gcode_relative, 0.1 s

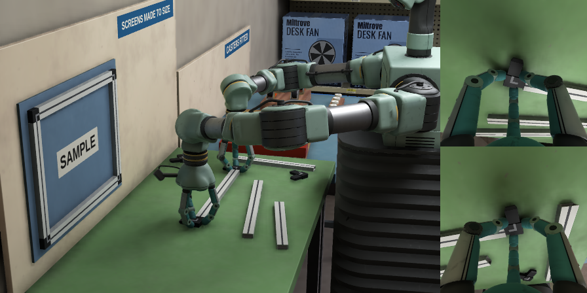R 511 -106 863, 0 -1 -100, -75 -66 0, 25, tips 0 -19 145, 17 13 145, -19 11 145. L 555 279 864, 0 1 -100, 59 -81 0, 26, tips 0 19 146, 19 -12 146, -18 -10 146. Base. Camera 241 1811 1581, 15 -93 -32, -99 -16 0

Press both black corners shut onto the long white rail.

T1 G91 G1 X0.3 Y1.0 Z0.0 A0.1 B-0.2 C-3.3 S10.6
T2 G91 G1 X0.0 Y-0.5 Z0.0 A-0.1 B-0.1 C3.4 S10.6
